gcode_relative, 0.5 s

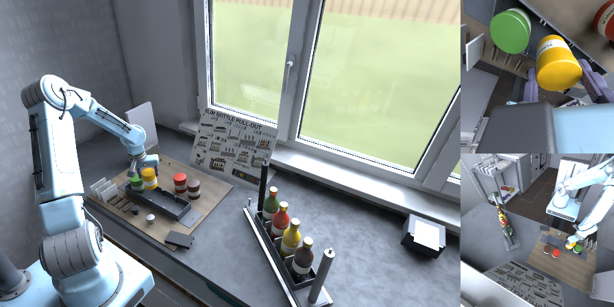R 462 237 137, 0 0 -100, 71 -70 0, 55. Base. Camera -80 -539 886, 69 43 -58, 54 -84 1

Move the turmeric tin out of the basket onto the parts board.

G91 G1 X90.6 Y-0.3 Z-36.6 A0.0 B0.0 C0.0 S50.8
